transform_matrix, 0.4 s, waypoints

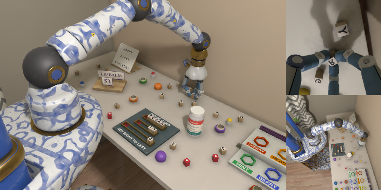R 574 -299 755, -1 -1 -100, 31 -95 0, 13, tips 0 -15 146, 10 6 146, -14 9 147. Base. Camera -340 -463 1361, 75 34 -56, 42 -91 0
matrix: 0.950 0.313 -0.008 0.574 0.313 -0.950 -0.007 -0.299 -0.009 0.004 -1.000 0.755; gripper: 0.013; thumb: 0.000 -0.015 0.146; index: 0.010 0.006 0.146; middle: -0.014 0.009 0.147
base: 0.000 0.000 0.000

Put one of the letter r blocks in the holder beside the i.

matrix: 0.937 0.350 -0.007 0.562 0.350 -0.937 -0.007 -0.295 -0.009 0.004 -1.000 0.781; gripper: 0.000; thumb: 0.000 -0.011 0.144; index: 0.009 0.006 0.145; middle: -0.010 0.004 0.144
